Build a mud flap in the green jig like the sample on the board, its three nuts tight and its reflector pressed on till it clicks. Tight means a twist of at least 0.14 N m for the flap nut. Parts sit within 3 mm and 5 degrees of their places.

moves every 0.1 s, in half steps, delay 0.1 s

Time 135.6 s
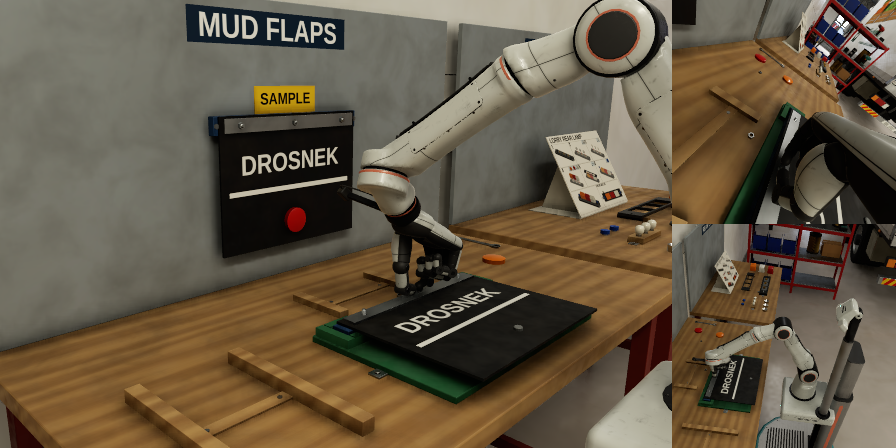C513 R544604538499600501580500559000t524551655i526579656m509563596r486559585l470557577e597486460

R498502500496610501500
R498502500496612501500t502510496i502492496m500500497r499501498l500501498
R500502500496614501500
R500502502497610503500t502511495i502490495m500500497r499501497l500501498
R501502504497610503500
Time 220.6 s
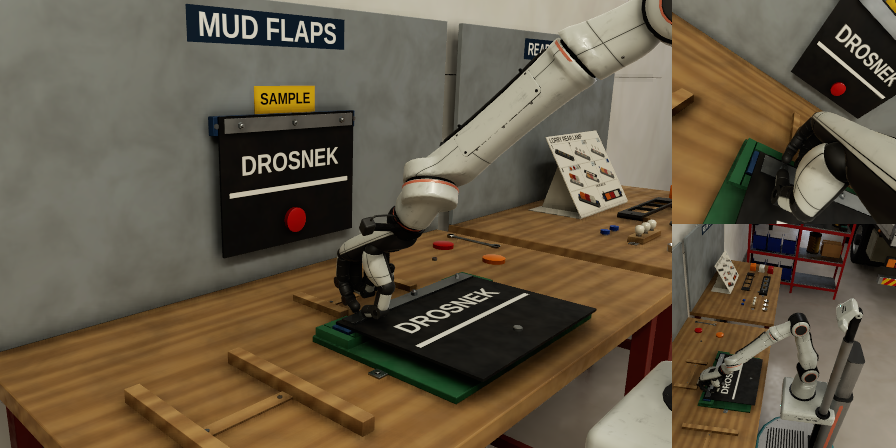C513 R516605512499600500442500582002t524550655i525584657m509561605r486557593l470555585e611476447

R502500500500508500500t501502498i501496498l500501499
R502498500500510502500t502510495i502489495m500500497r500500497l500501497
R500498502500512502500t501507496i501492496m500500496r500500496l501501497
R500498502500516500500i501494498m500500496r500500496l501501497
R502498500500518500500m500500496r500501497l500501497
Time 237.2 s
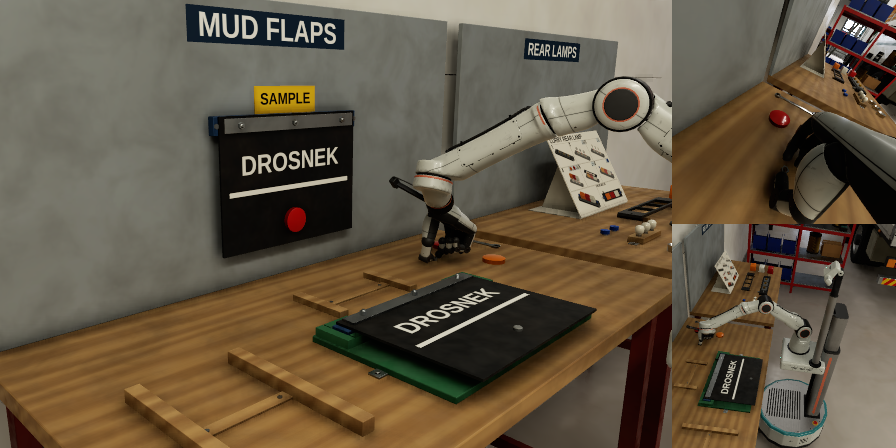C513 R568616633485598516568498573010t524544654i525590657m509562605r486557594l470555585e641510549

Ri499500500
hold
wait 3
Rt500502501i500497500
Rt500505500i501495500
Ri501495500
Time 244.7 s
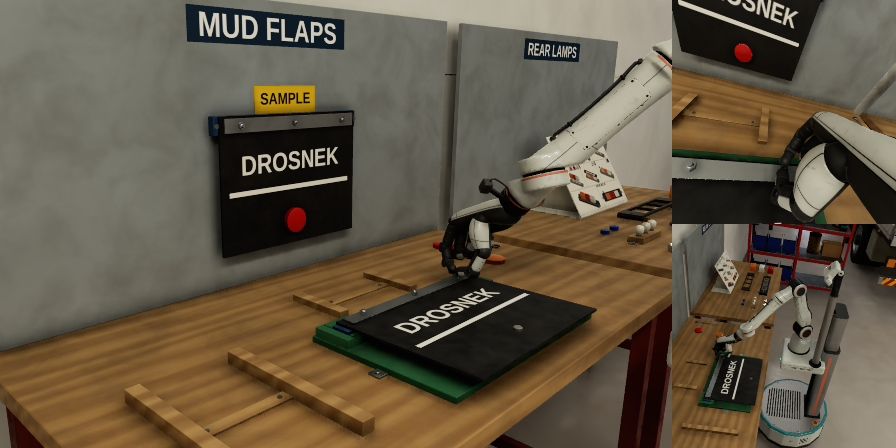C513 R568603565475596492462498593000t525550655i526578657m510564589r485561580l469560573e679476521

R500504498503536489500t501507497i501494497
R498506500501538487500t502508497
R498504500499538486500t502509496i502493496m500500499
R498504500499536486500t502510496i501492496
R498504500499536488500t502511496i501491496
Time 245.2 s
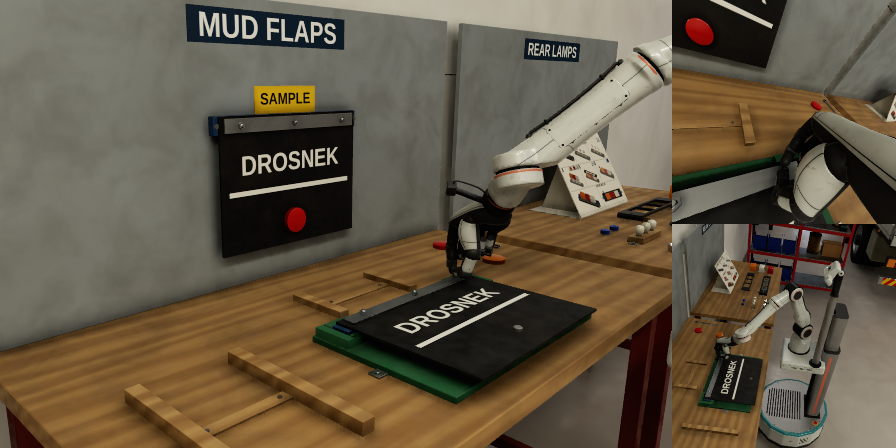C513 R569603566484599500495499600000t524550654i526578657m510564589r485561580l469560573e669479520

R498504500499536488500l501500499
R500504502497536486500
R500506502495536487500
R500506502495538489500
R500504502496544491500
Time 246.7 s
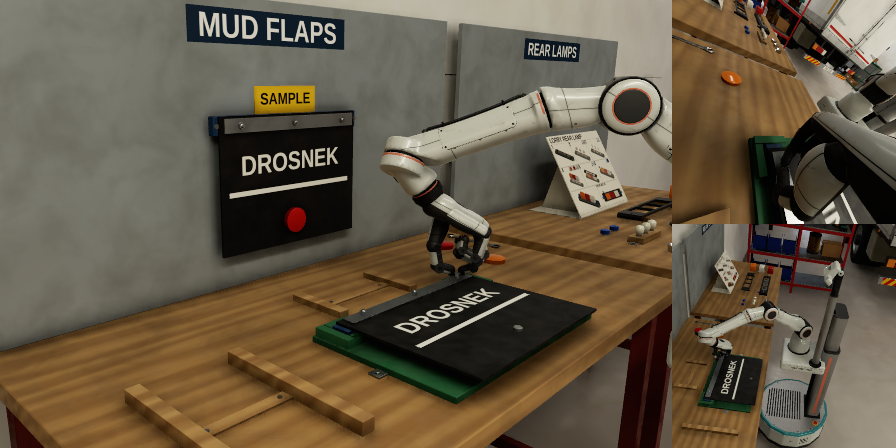C513 R569603566500600501600500506000t524551655i526579658m510564589r485561579l469560572e634510532

R502502500498570500500
R502502500499570502500
R502502500499570502500
R502502500499570502500
R502500500499570502500
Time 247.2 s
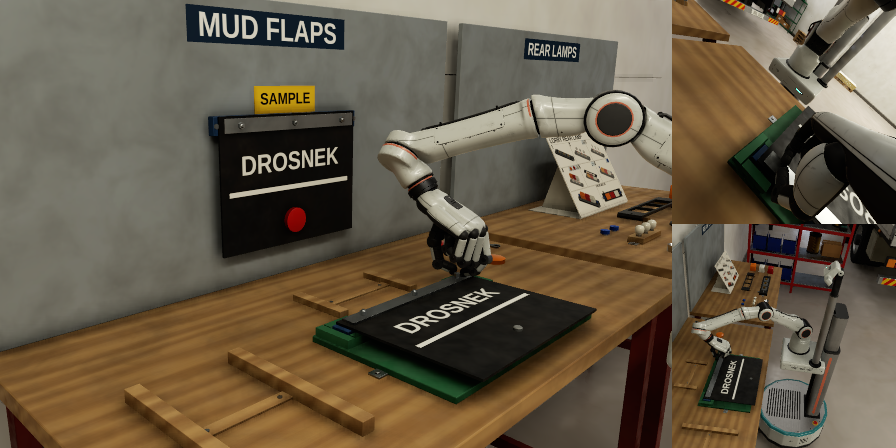C513 R570603565500600501583500444000t525552655i526580658m510564589r485561579l469560572e633516541

R502500500499570502500
R502500501499548502500
hold
R500500502499502502500
hold
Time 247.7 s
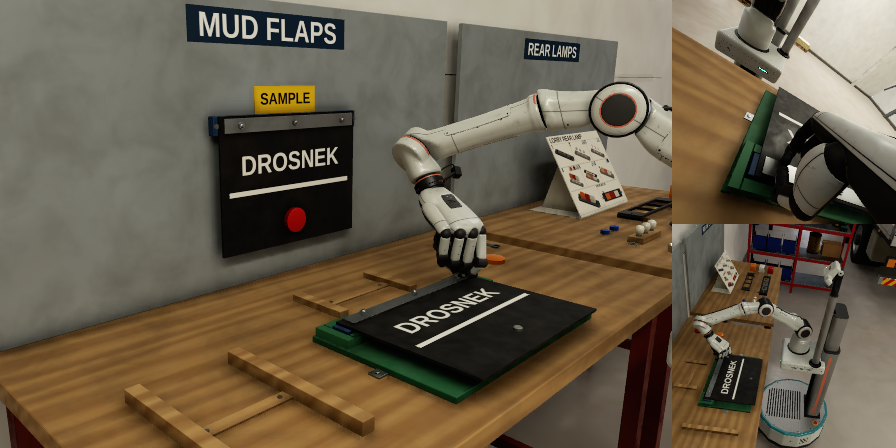C513 R570603565500600500554500416000t526552655i526580658m510564589r485561579l469560572e637513546

hold
R502494501
R502492501t500509496i502489494
R500492502
hold
hold
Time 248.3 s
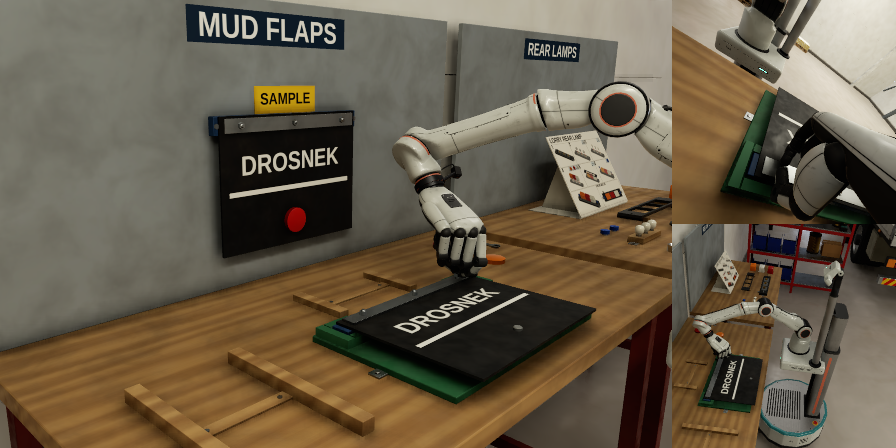C513 R570603565500600500554500416000t526552655i526579658m510564589r485561579l469560572e638512546

hold
hold
R502498500
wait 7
R502496500500484500500t500506497i502492496
R502494501500466500500t500502499i501498499
R502494500500446500500t500499500i500501500r501500500l499500500
R504494499502430500500t500498500i499502500
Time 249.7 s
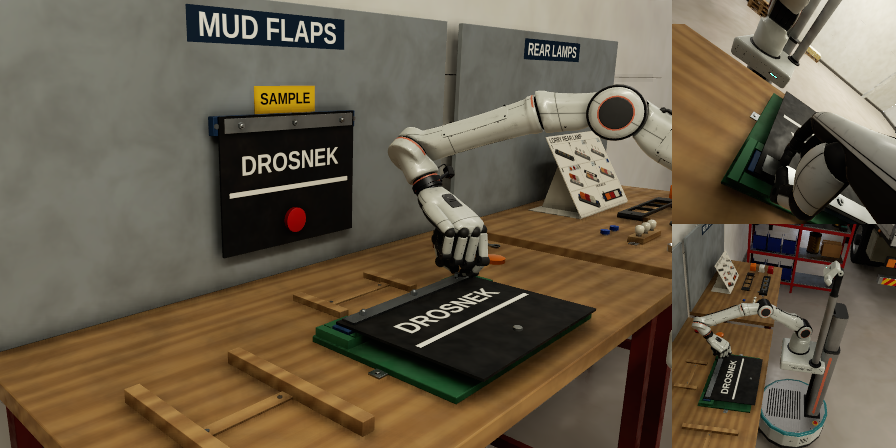C513 R570603565499600499567500426000t526551655i526579658m510564589r485561579l469560572e636514545

R504498499502412500500t500498500i499503500
R504500501504398499500t500497500i500503500
R504498501504392499500t500497500i500503500r499500500l501500500
R504496501503390497500t499499499i500503499m500499506r499500504l501500502
R504496501503386497500t499501499i500501499m499499508r499499506l502497505
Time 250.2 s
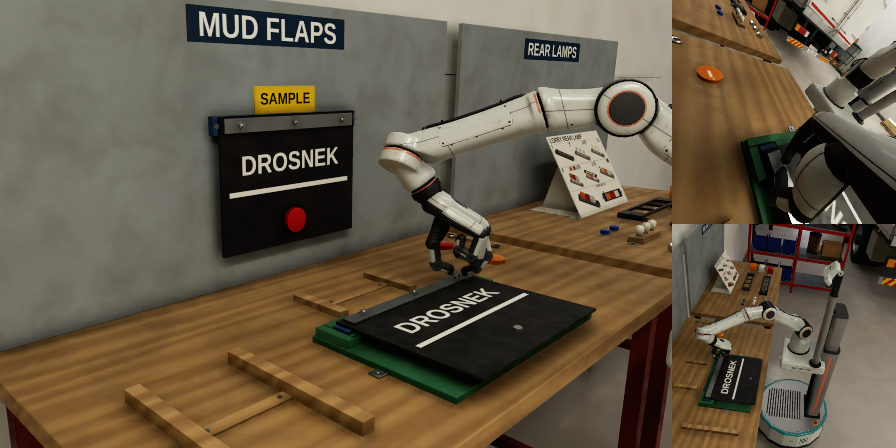C513 R570603565498600499600502504005t526547655i526583658m510564589r486561579l468560572e634511534

R502498501504388499500m499499508r500497510l502497508
R503496503504390501500t499502500m499500509r500498506l501499504
R503496503504392501500m500499507r500500504l500500502
R502496501504394501500r500500503l500500502
R502496500504394501500m500500502
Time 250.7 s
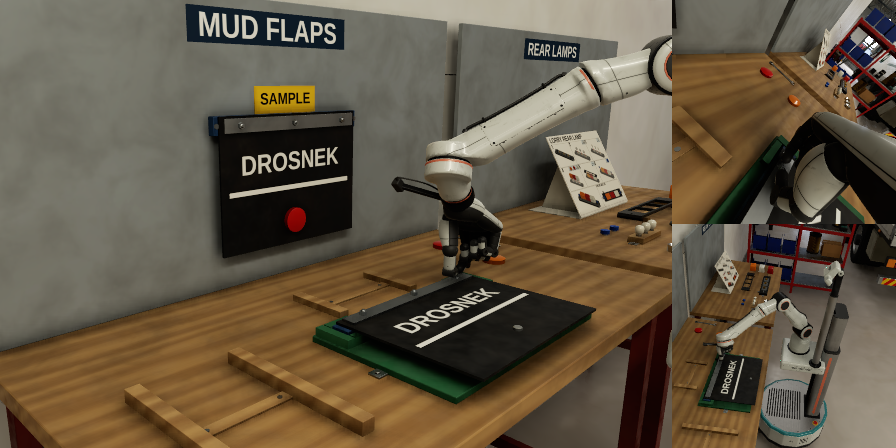C513 R570603566500600499539501592003t525549655i526584657m509561603r486559590l469557580e652489521

R502496500504398501500l501500502
R502496501502400501500t499501500r500499501l501500502
R502498501502404501500r500499501
R502498501502410501500r500499501l500499502
R502498501500416502500
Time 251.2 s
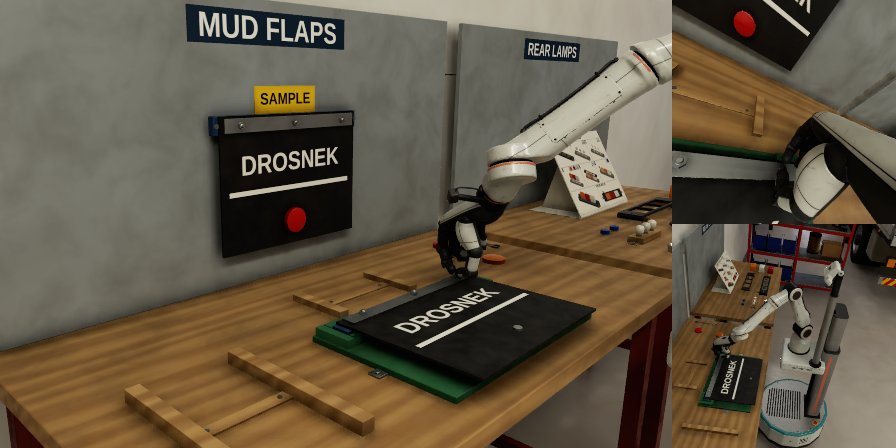C513 R569604566501600500459501591002t524549655i526584657m509562604r486558592l470556583e669480521

R502496501501440504500
R502494501501472504500l501500500
R502496501
Rt501500500m500500501
Rl500500501
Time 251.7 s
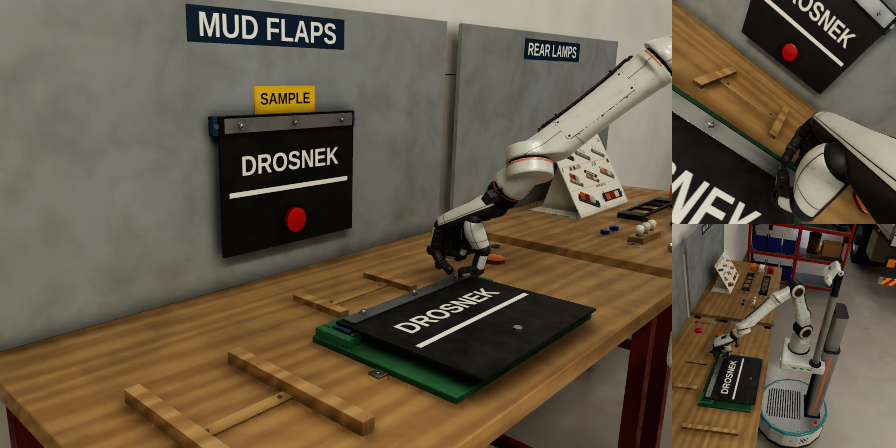C513 R569604566500600500430500571002t524550655i526584657m509562604r486557593l470556583e676477523

hold
hold
R502498500500504500500i500496500m500500501r500500501
R502498500500508500500i500494500
R502498500500512500500
R502498500500516500500i501494500
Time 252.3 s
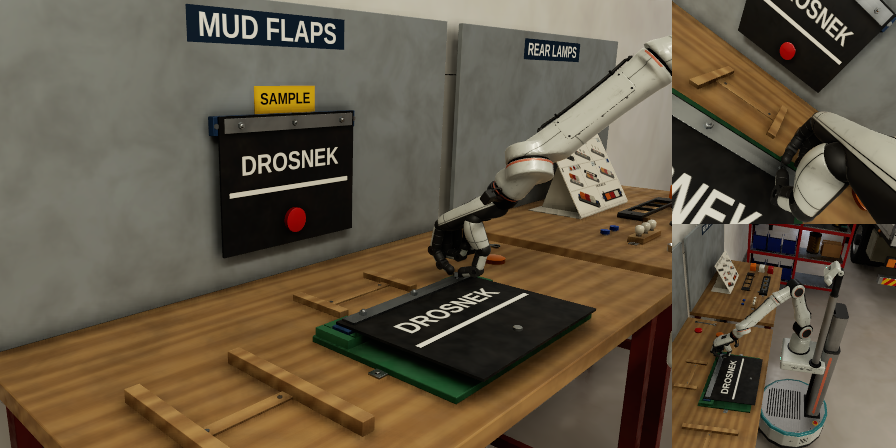C513 R569604566500600500433500574000t525550655i526581657m509561605r486557594l469556584e675477522

R502498500500522500500t500502499i501497498
R504498499500528500500t500504498i501496497m500501498r500500498l501500498
R504500499500538500500t500505498i500496497m500500496r500500496l501500497
R504500499500552500500m500500496r500500496l501500496
R504500499500572500500t501505499i501495498m500500496r500501496l500501497
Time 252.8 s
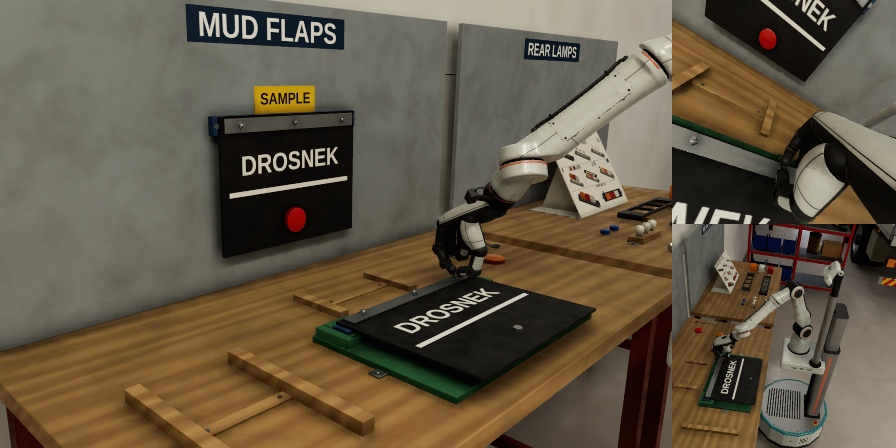C513 R569603566499600500452500588000t524551654i526579657m509562603r486557592l470556583e672478521

R504500499498590500500t501506498i501494497m500500496r500501497l500501497
R502500500498598499500i501494497m500500496r500501497l500501497
R501502498500600498500t501507497i501493497m500500496r500501497l500501497
R501502498500602498500
R502502500498606499500t502509496i502492496m500501497r500501497l500501498
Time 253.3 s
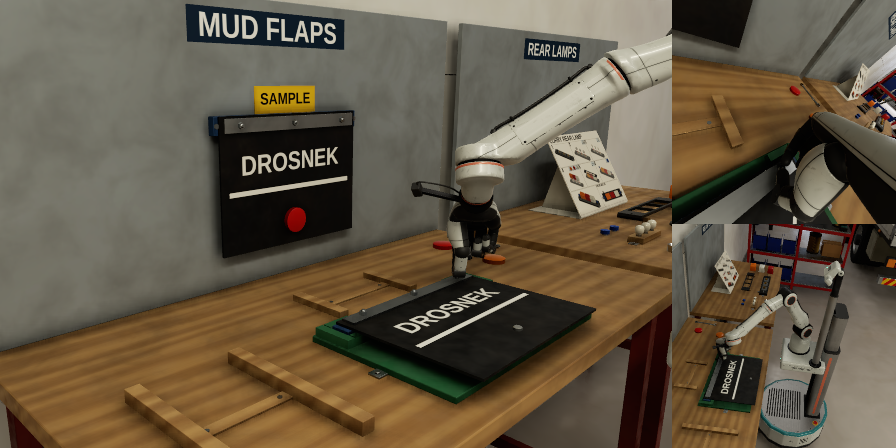C513 R570603565498600501539500592000t524551655i526579657m509562596r486558586l469558577e651490521

R500502500496606499500
R500502500496610499500t502510495i502491495m500501497r499501497l501501498
R500502500496610499500
R499502502496612501500t501511495i501490495m500501498r499501498l500500498
R499502502496612501500i501490494m500501498r500502498l500500498
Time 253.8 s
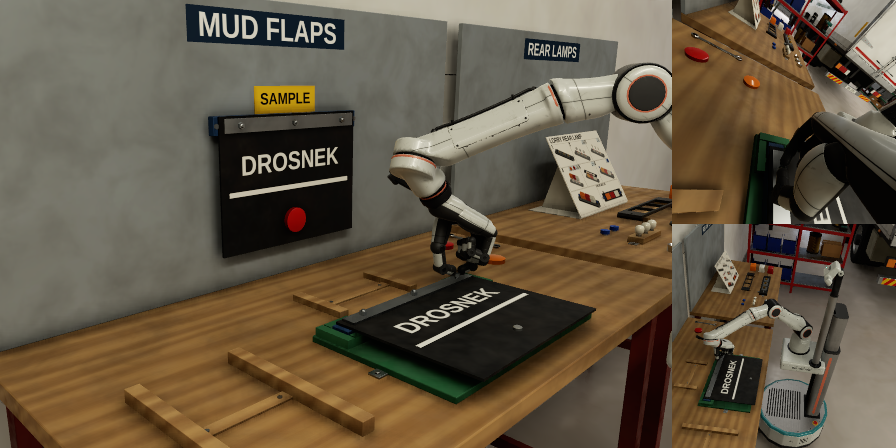C513 R570603564499600501597500526000t524551655i527579657m509563592r486559582l469559575e636507529

R501504504496608501500
R501504504496604501500
R501504504497598503500
R501504504497590503500
R501502504497558503500
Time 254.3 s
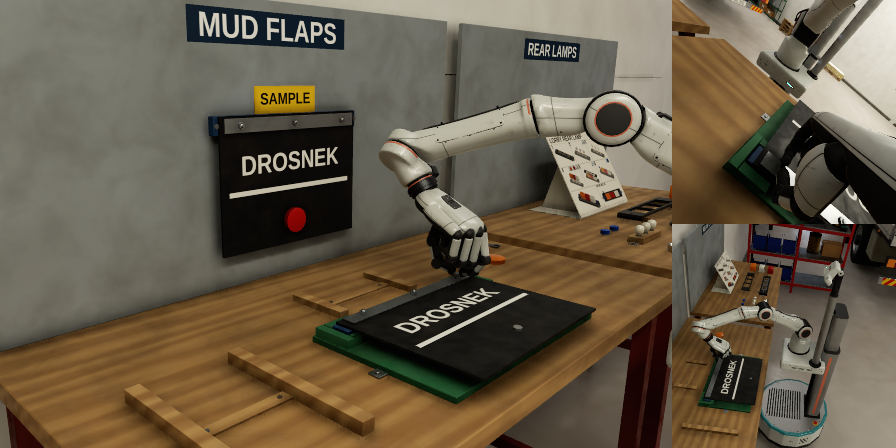C513 R569603564500600501574500433000t524551654i526579657m509564590r486561581l469559573e634516543

hold
hold
R503502503499500502500
hold
R502498500500500500500t503511495i502489495m500500499r500500498l500501499
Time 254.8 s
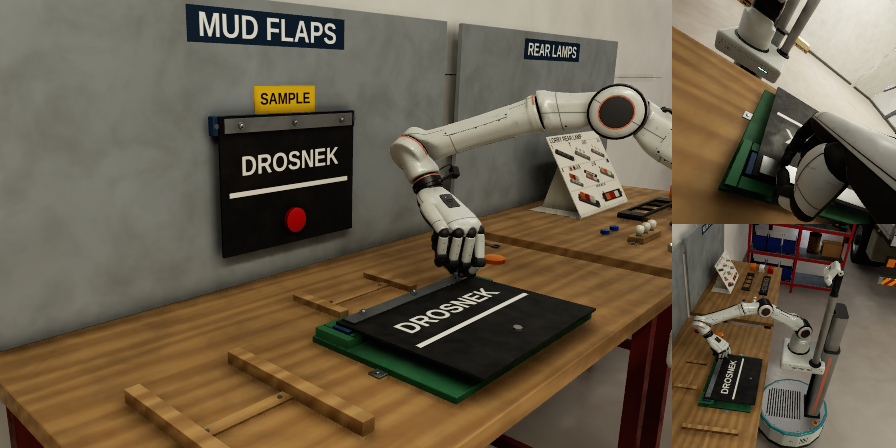C513 R569603564500600500554500416000t524551655i526579657m509564590r486561581l469559573e637513546

hold
hold
hold
R505502503500484502500t502510495i502491495
R505502505500466502500t501505498i501496498
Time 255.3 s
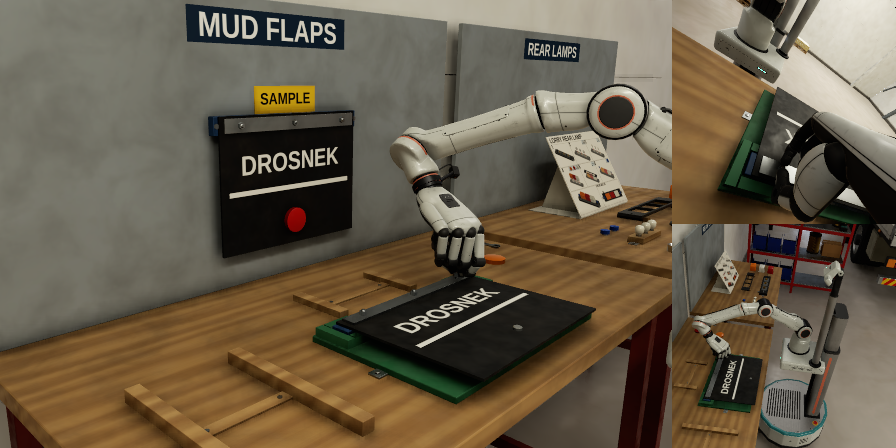C513 R569603564501600500554499416000t524551655i526579657m509564589r486561579l468560572e637514546

R505504505500446502500t500499500i500500501
R505502505502430500500i500501500
R505502503502412500500t500497500i500502500
R504502499503398497500t500497500i500502499
R504500499503392497500i499502499
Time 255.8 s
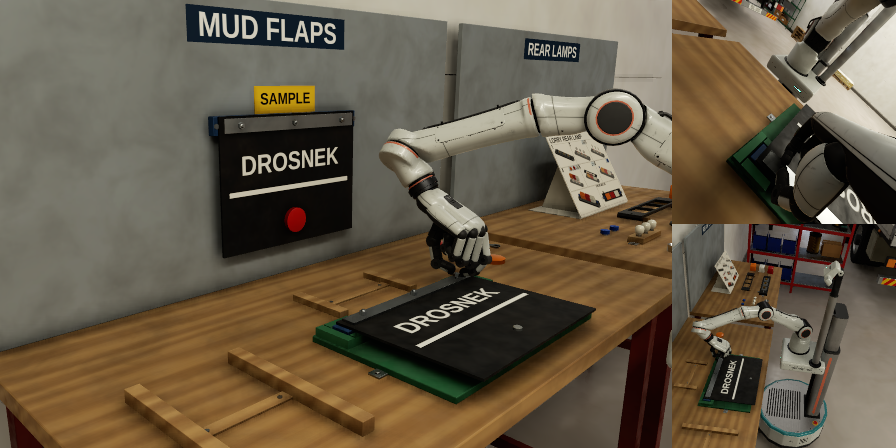C513 R569604565498600499590501456001t524550655i526581658m509564589r486561579l468560572e633516540

R504496499503388497500t500501500
R504494501504388499500t500501500i500502500m500499505r500499502l500499502
R504496501504388499500m500498510r500497509l501497507
R504496501504388499500i500501500m500499508
R502496501504392499500m500499504l501498505
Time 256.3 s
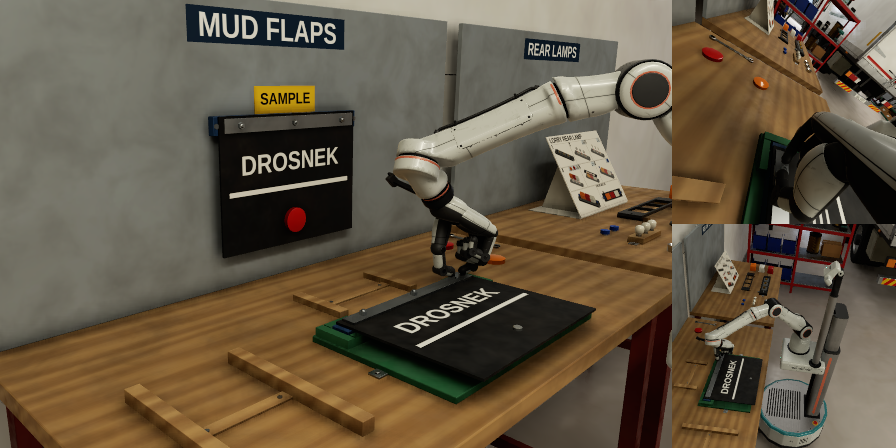C513 R570604565499600499584501554003t524549655i526584657m509563595r486559582l468558574e640501526

R502496501502396501500t500501500m500500502
R502498500502396501500
R504498499502400501500
R504498501502402501500
R502496501503404503500t499501500
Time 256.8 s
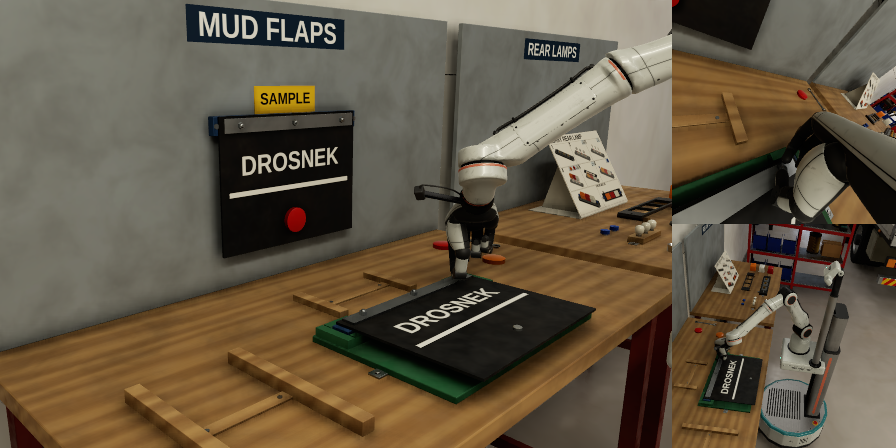C513 R569604566501600499502501600003t525549655i525584657m509562600r486558588l469556579e660484520

R502496500501410504500
R504498499500416502500
R502498501500440502500t500502500
R502496501499472504500t500502499
R502496501
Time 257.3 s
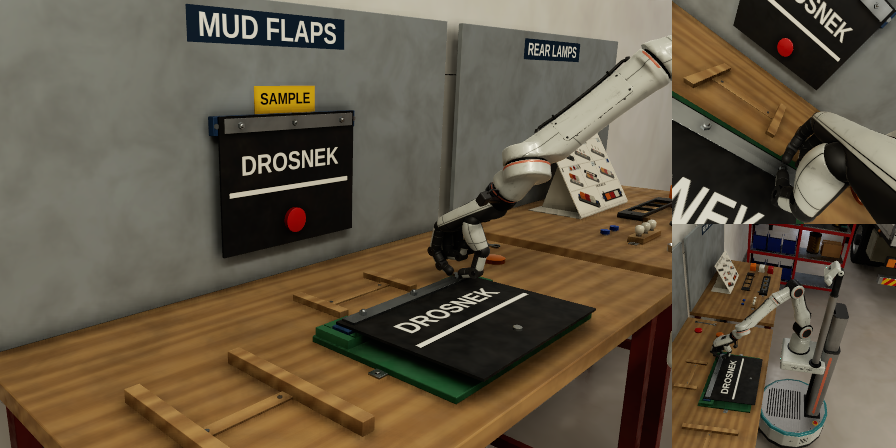C513 R569604566501600500432500573002t524549655i525584657m509562600r486558588l469556579e675477523

Rt500501499
R502498501
hold
hold
R502498501
hold
Rt500500501
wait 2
R502500501500504500500i500496500m499500506r500499506l501499505
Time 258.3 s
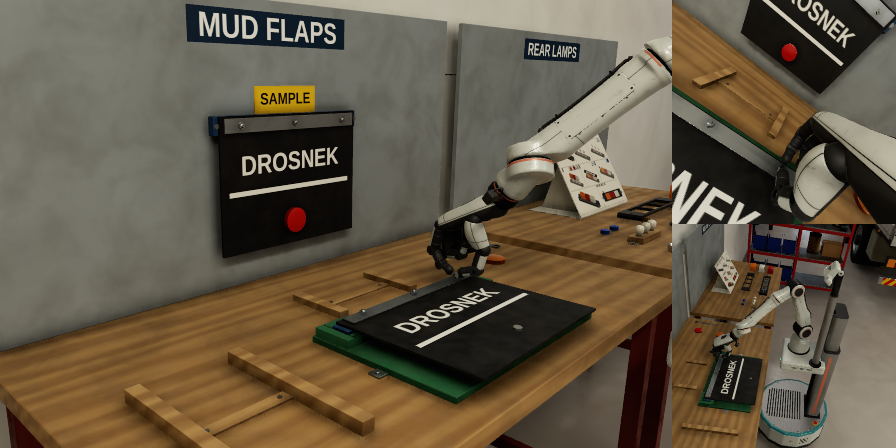C513 R569604566499600500429500571002t524550655i525584657m509562600r486558588l469556579e676477523

R502500501500508500500i500495500
R502500500500514500500i500494500l501500504
R502498500500518500500t500500499i501494499
R502498500500522500500i501494499
R502498500500528500500t501504498i501496497m500500499r500500499l500500499
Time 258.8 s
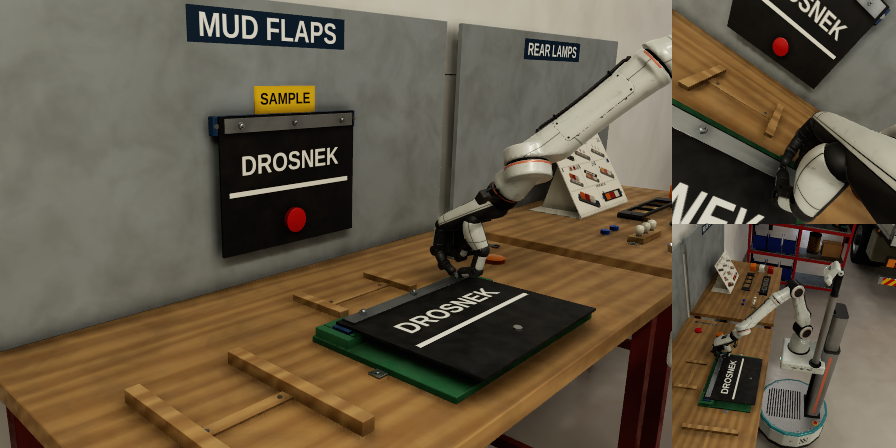C513 R569604566499600500438500579000t524549655i526579658m509562605r486557594l470555585e675477522

R504500499500540500500t501505498m500500497r500501497l500501497
R504500499500552498500t501506499i500497498m500500496r500500496
R504500499500572498500i501496498m500500496r500500496l501501497
R502500500500588498500t501506498i501495498m500500496r500500496l501500497
R502500500500596498500t501507497m500500496l501501497
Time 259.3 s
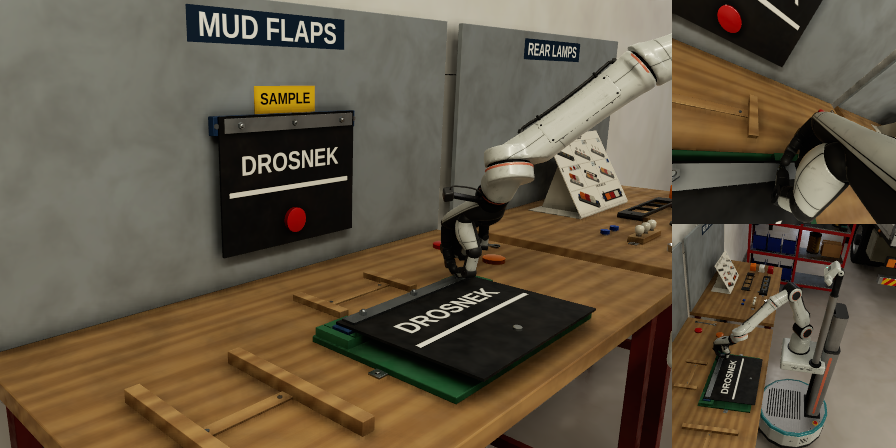C513 R570603566499600500484500599000t524550655i526579657m509562600r486557589l470557581e668480521

R502502500500600498500i501494497m500500496r500501497l500501497
R502502500498602499500
R500502500498606499500t502509496m500501497r499501497l500500498
R500502500498608499500i501493496r499501497l500500498
R500502500498610499500
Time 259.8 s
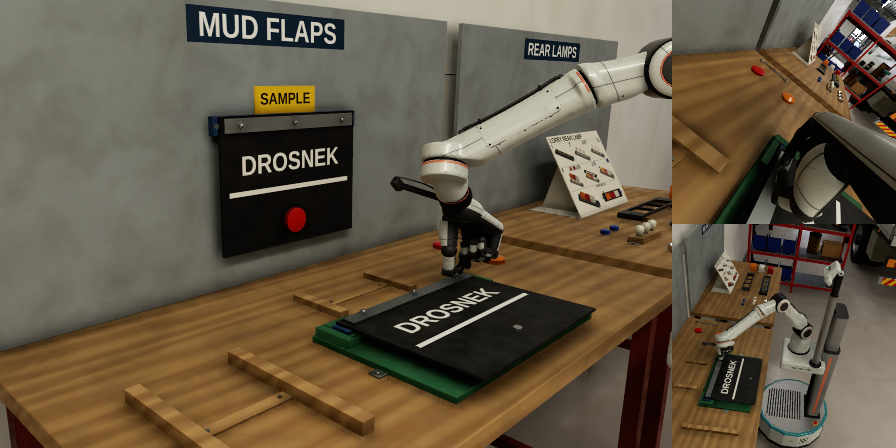C513 R570603565499600501572500570000t524550655i526578657m509563595r486558585l469558577e646494523

R500502502496610499500t501510496i501492496m500500498r500502498l501501498
R500502502496612501500
R500502502496612501500t502511495i502490495m500501497r500502498l501501498
R501502504496608501500
R499502504496606501500t502512494m500501498r500501497l500500498
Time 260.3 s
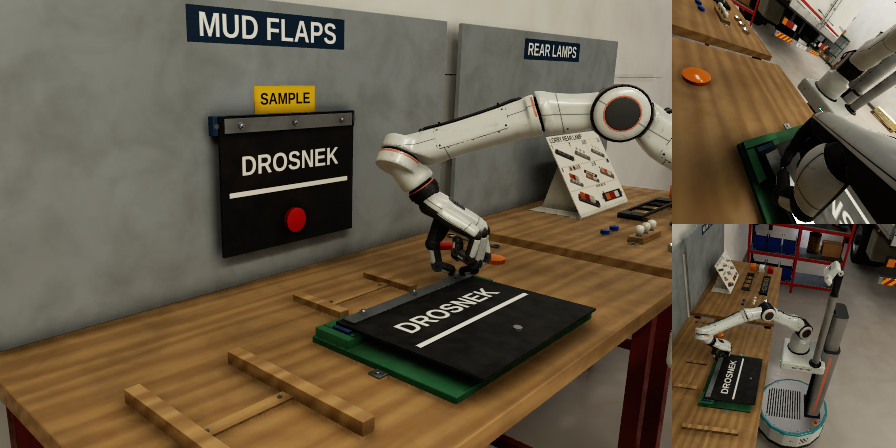C513 R569603564500600501597500474000t524551655i526579657m509564592r486561582l470559574e633514535

R501502506497598503500
R501502506497590503500
R501502506497558503500
R503502505499524504500
R503502505499504504500
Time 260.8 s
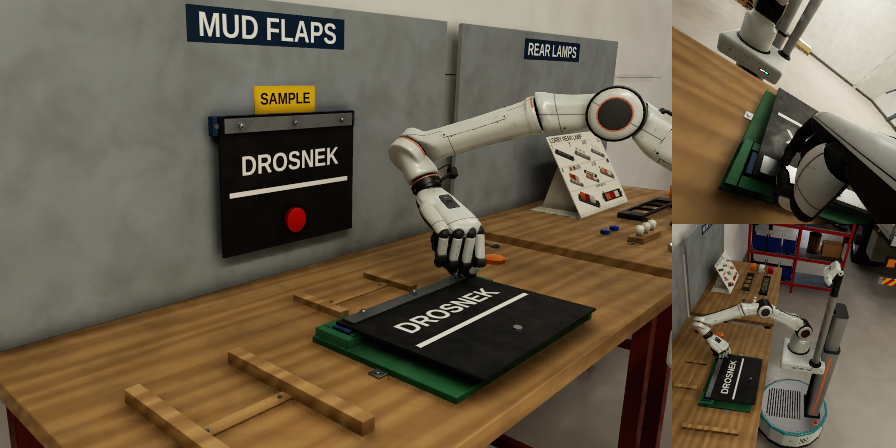C513 R569603564501600500554499416000t524551655i526579657m509564590r486561580l469559572e636514546

hold
hold
R502498500500500500500
hold
hold
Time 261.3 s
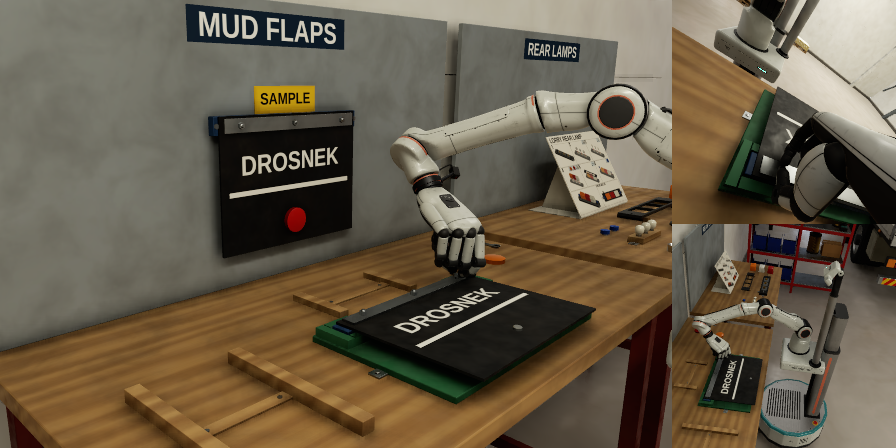C513 R569603564501600500554499416000t524551655i526579657m509564590r486561580l469559572e637514546

hold
R505500503500484502500t502510496m500500499l500501500
R505502505500466502500t501505498i501495498
R505502505502446501500t500499500i500501500m500500501l500499500
R505502505502430500500m500500501l500499500
R505502503502412500500t500497500i500502500
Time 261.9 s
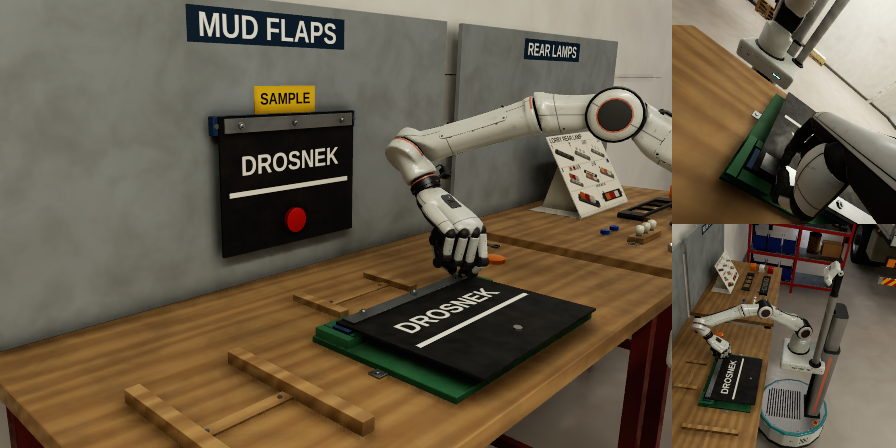C513 R569603564499600500571501430000t524551655i526579658m509564590r486561580l468559572e635515544

R504500501501400498500t500497500i500502500
R504498499503392497500i500502500l501500500
R504498499503388497500t500501500i499503500m500499503r500499502l501500502
R504496499504386499500i499502499m500499507r500498506l501498505
R504496501504388499500m500498510r500498504
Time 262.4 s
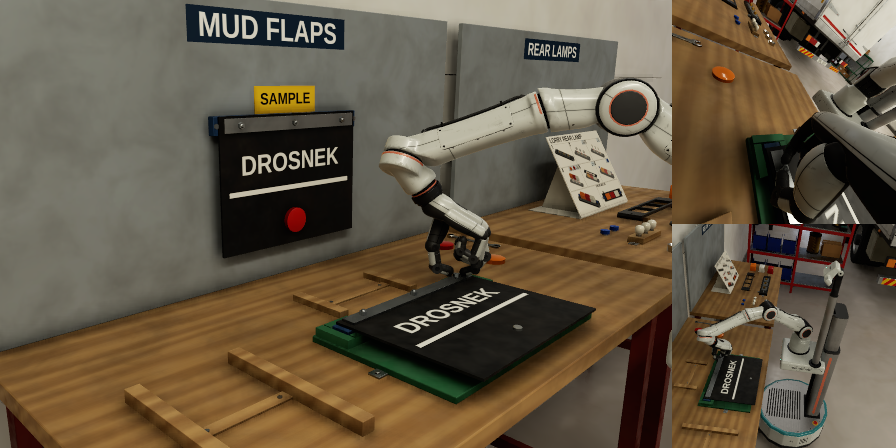C513 R569604565499600499599501515004t524548655i526583658m509564591r486561580l469559573e635509532

R504496501504390499500m500500503r500499503l500499502
R504496501504394499500m500500503r500499503l501500502
R504496501504396501500m500500502l501500502
R504498499502398501500t500502499r500500503l501500502
R504498501502398501500r500500503l500500502
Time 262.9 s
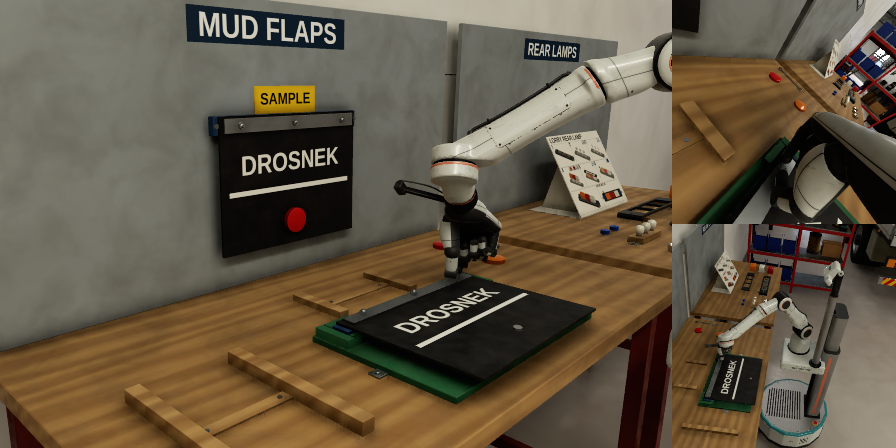C513 R569604566500600499539501592004t524548655i525584657m509562600r486558587l469557578e652490521

R502498501502402501500l500500502
R502498501500406502500r500499501l501499502
R504498501500410502500t499503499
R504498501501416504500
R502498501501438504500
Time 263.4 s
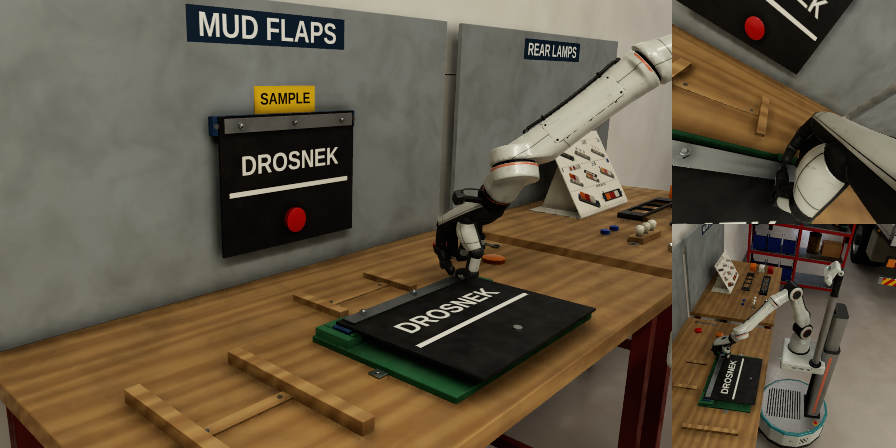C513 R569604566501600500452501588003t525549655i525584657m509562601r486558590l470556581e671479522

R502496501501470504500
R502496501499494502500t500501500
hold
hold
Ri500499500m500500505r500500504l500500503
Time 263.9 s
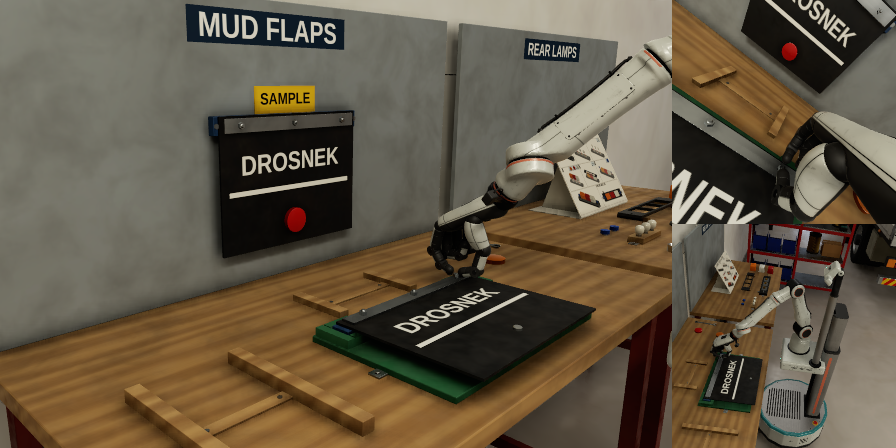C513 R569604566500600500430500571001t524550654i525584657m509562601r486557590l470556581e676477523

R502498500500504500500t500499500i500495500
R502498500500508500500l500500503
R502500500500512500500i501495500
R502500500500518500500i501494499
R502498500500522500500t501501500i501498499
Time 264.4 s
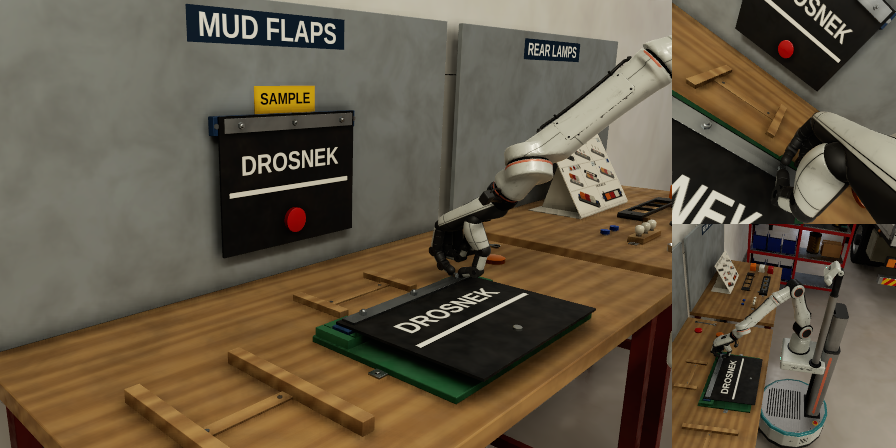C513 R569604566500600500434500575000t524549654i526580657m509562605r486557593l470555585e675477523

R502498500500528500500t501506498i501496497m500500497r500500498l501500498
R504498499500540500500t501507497i500495496m500499495r500500496l501501496
R504500499500552500500t501504499i500498499r500500496
R502500500500572500500t501503499m500500496r499500496l500500497
R502500500500588500500t501504498i501497498m500501497r499501497l500501497
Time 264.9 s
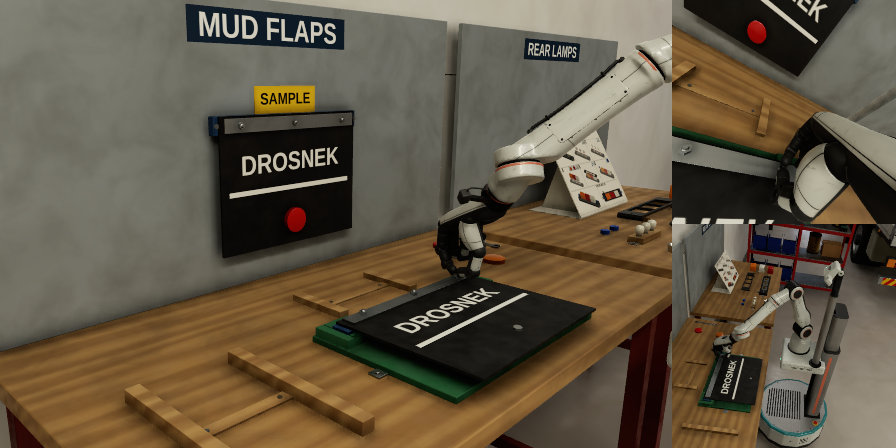C513 R570604566499600500461500592000t524550654i526579656m509561601r486557590l470556581e670479521

R501500498500598498500t501505498i501496498m500501497r500501497l500501497
R502500500498600499500t501507498i501495498m500501497r500501497
R500500500498604499500t501508497m500501497r500501497l501500498
R500500500498604499500i500494497m500500497
R500502500498608499500t502509496i501494497m500500498r500501498l500501498
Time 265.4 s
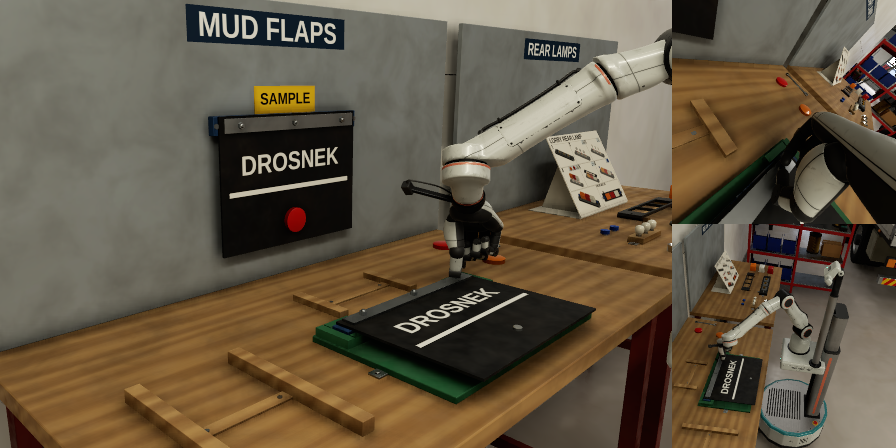C513 R570604566498600500548501588000t524550655i527578657m509563596r486558585l470557577e651490521

R500502500496608499500i501493496m500500498r500501498l500501498
R500502502496610499500
R500502502496612499500t502510495i501492495m500501498r499501498l500500498
R500502502496612501500
R501502504496610501500t503511495i502491495m500501497r500501498l500501498
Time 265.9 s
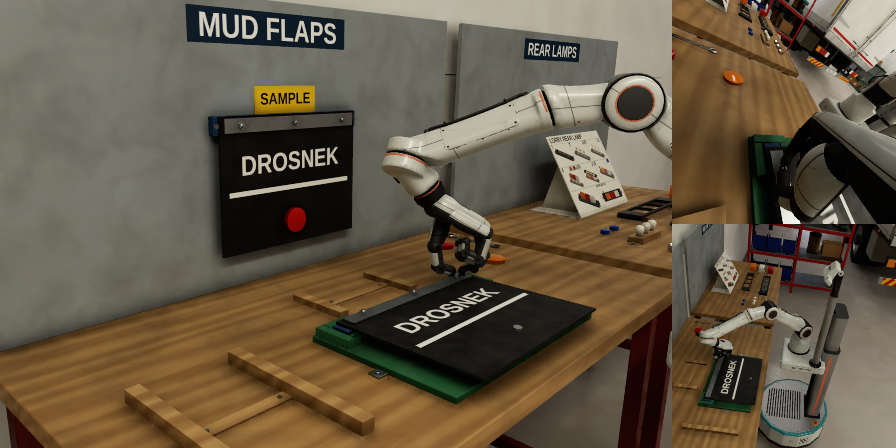C513 R569604564500600501600500494000t523551655i526579656m509563592r486560582l469558574e633514535

R501502504496604501500
R501502506497600503500r500501498
R501502506497592503500
R501502506497560503500
hold
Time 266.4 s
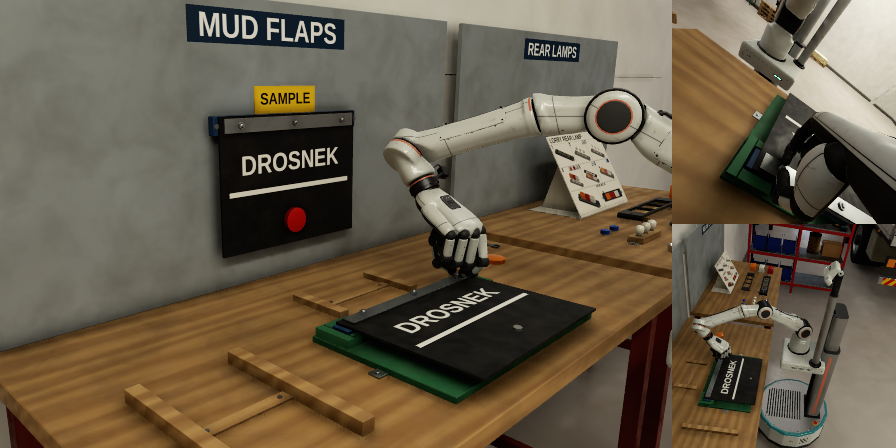C513 R569604564501600501562500422000t524551654i526579656m510564590r486561580l469559573e635515545

hold
R503502505500500502500
R503502505500500502500
hold
R502498500500500500500
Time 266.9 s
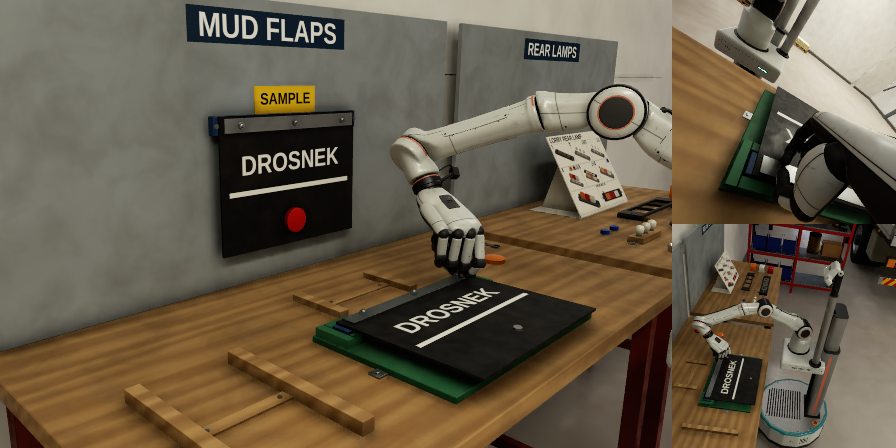C513 R569604564500600500554500416000t524551654i526579656m510564590r486561580l469559573e637514546

hold
hold
hold
R505500503500484502500t502510495i501491496m500500499
R506502507500466502500t501504498i501496498
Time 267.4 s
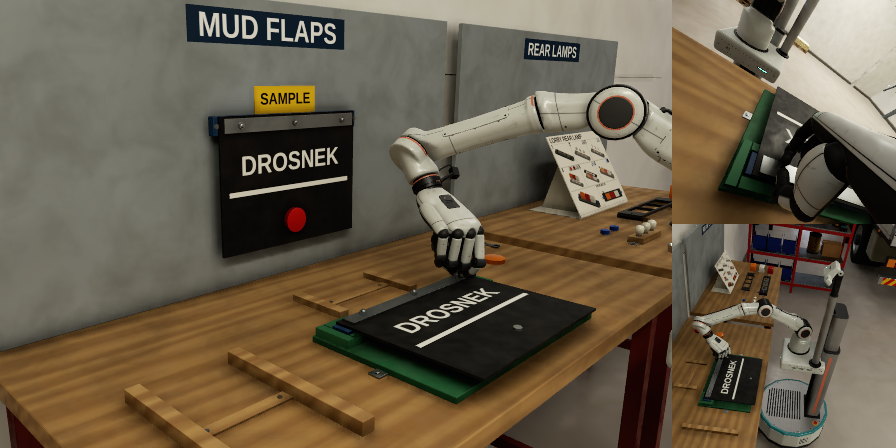C513 R569603564501600500554500416000t524551655i526579657m510564590r486561580l469559573e637514546

R505502505500446502500t500499500i501500500m500500501
R507502504500430500500i500501500m500500501
R507502502502412500500t500497500i500502500
R504500501504400499500i499502500
R503498497503392497500t500499500
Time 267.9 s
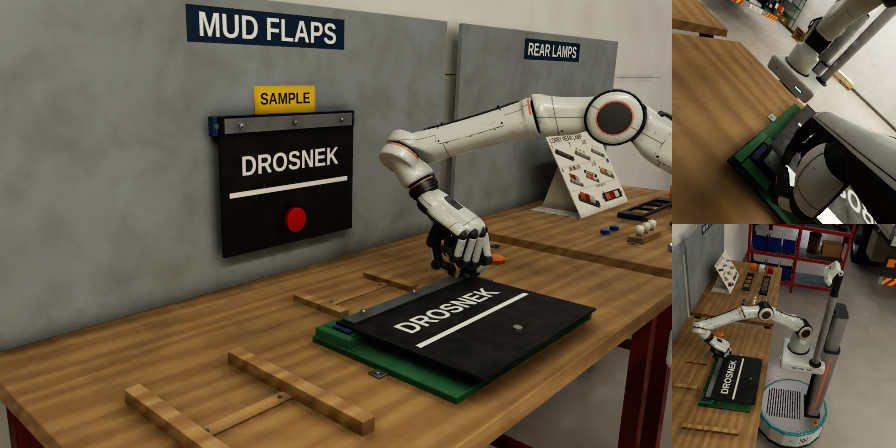C513 R569604565498600499590501456001t524550654i526581657m510564590r486561580l469559573e633515541

R504496499503388497500i499502500m500499505r500498503l500499502
R504496501503388497500t500501500m500499508r500499505l500500504
R504496501504386499500m500499507r500499505l500500504
R502496501504390499500r500500504l501500502
R504496501504392501500l501499502
